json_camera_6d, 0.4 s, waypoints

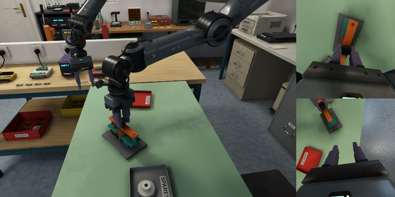R -272 -60 801, 26 96 -8, -92 22 -32, 46. L -95 83 669, 1 84 54, 67 -41 62, 28. Base. Camera 1401, -1 -84 -54
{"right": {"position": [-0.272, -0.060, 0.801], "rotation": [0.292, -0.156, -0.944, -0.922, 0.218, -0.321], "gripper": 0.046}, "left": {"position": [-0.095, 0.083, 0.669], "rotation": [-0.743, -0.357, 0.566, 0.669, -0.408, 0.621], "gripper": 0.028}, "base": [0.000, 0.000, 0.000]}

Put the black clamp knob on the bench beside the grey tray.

{"right": {"position": [-0.272, -0.060, 0.801], "rotation": [0.291, -0.156, -0.944, -0.922, 0.218, -0.321], "gripper": 0.046}, "left": {"position": [-0.094, 0.081, 0.670], "rotation": [-0.994, 0.070, -0.089, -0.113, -0.537, 0.836], "gripper": 0.000}, "base": [0.000, 0.000, 0.000]}
